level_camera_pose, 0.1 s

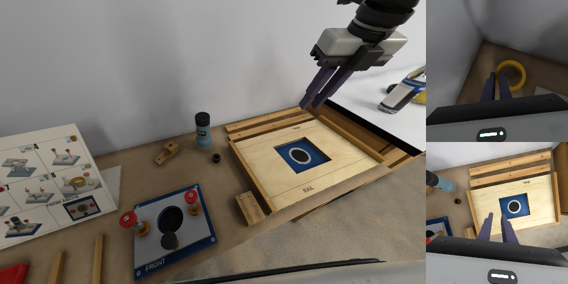R 268 213 345, -1 98 21, 100 0 1, 24. L -894 465 129, -35 88 31, 66 0 75, 10. Base. Head -6 47. Camera 513, 0 73 68, 100 0 0
R567553336499598521600500501024 L276616282465588531566500575010 B500500500 E500500

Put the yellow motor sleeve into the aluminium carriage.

L276613282465588531566500575000
